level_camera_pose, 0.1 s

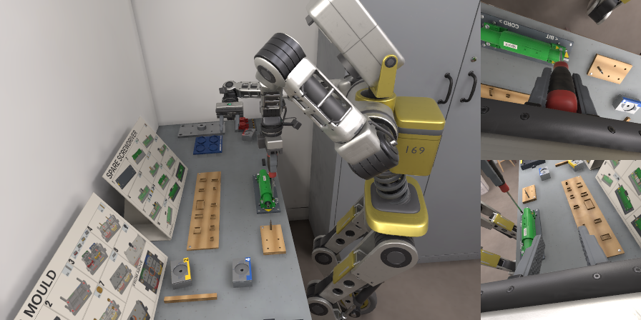R -83 567 1165, -5 47 -88, -100 0 5, 50. L 66 579 897, 0 100 0, 10 0 -99, 29. Base. Camera 758, -4 52 85, 100 7 0
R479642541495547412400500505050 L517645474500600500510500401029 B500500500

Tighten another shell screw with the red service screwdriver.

L517647474500600500501500400022
